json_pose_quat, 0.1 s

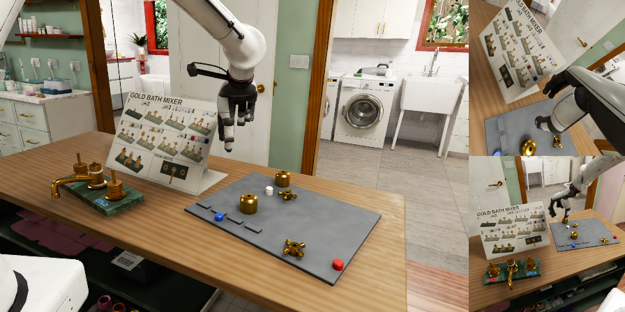R 641 -290 189, 0 1 -100, 99 15 0, 65, tips 21 23 176, 34 110 178, 9 110 178, -14 57 94, -30 55 84. Base. Camera -191 -369 464, 93 6 -36, 8 -100 2
{"arm": {"position": [0.641, -0.290, 0.189], "rotation": [0.004, -0.651, -0.759, -0.004], "gripper": 0.065, "thumb": [0.021, 0.023, 0.176], "index": [0.034, 0.110, 0.178], "middle": [0.009, 0.110, 0.178], "ring": [-0.014, 0.057, 0.094], "little": [-0.030, 0.055, 0.084]}, "base": [0.000, 0.000, 0.000]}

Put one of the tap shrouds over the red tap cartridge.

{"arm": {"position": [0.665, -0.339, 0.185], "rotation": [-0.003, -0.680, -0.733, 0.001], "middle": [0.009, 0.109, 0.178], "ring": [-0.014, 0.057, 0.093]}}
